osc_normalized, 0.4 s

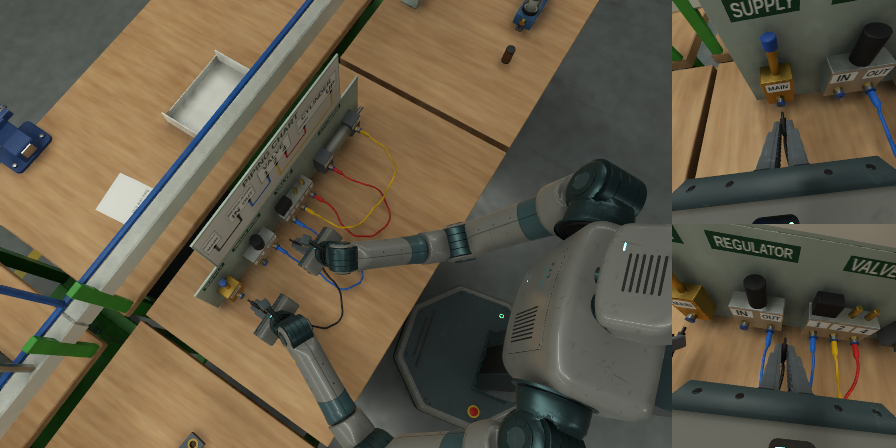R 691 -37 104, 62 -13 -77, -20 -98 0, 11. L 735 173 74, 63 -13 -76, -20 -98 0, 10. Base. Camera 397 246 1467, 15 -27 -95, -93 -37 -4

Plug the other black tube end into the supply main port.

[0.002, -0.001, 0.000, 0.000, 0.000, 0.000, 1.00, 0.037, -0.002, -0.004, 0.000, 0.000, 0.000, 1.00, 0.000, 0.000, 0.000]
